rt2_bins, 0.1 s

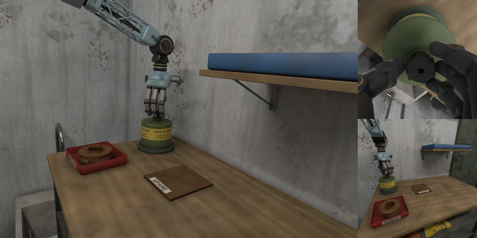R 885 205 171, -1 0 -100, -77 -63 1, 43, tips 0 -30 176, 30 24 177, 0 36 179, -30 25 177. Camera 360 -614 379, 60 76 -24, 79 -61 6

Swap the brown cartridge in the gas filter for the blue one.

0 128 127 128 128 128 138 176 128 126 128 128 131 128 128 131 129 128 131 128
